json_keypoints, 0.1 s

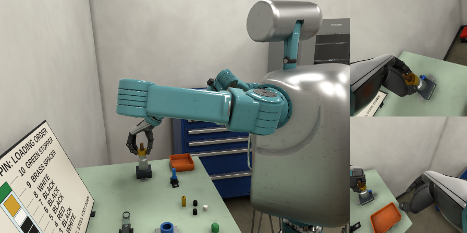R 473 -11 195, 11 53 -84, 98 -21 0, 20, tips 15 22 124, 15 71 125, 6 43 74. L 539 212 105, -1 -1 -100, -91 -41 1, 30, tips 15 -25 124, 22 -70 125, 4 -69 124. Base. Camera -155 836 493, 62 -74 -27, -77 -63 -4
{"right": {"points": [459.3, -75.1, 295.1, 453.2, -6.8, 194.6, 492.5, -15.2, 194.6], "thumb": [15.2, 22.1, 124.5], "index": [15.1, 71.3, 125.4], "middle": [6.2, 43.4, 74.0]}, "left": {"points": [539.8, 212.9, 225.0, 516.3, 201.6, 105.2, 561.9, 222.3, 104.7], "thumb": [14.8, -24.5, 124.2], "index": [21.7, -70.2, 124.9], "middle": [4.2, -69.1, 124.4]}, "base": [0.0, 0.0, 0.000]}

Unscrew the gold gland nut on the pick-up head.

{"right": {"points": [459.5, -75.5, 294.7, 453.2, -7.1, 194.3, 492.9, -15.6, 194.2], "thumb": [15.3, 21.7, 124.6], "index": [14.9, 71.5, 125.4], "middle": [6.3, 43.4, 73.2]}, "left": {"points": [540.9, 211.6, 225.0, 529.7, 197.2, 105.1, 551.0, 225.3, 104.9], "thumb": [18.0, -42.0, 119.0], "index": [21.1, -59.4, 122.7], "middle": [3.8, -65.3, 123.4]}, "base": [0.1, 0.0, 0.000]}
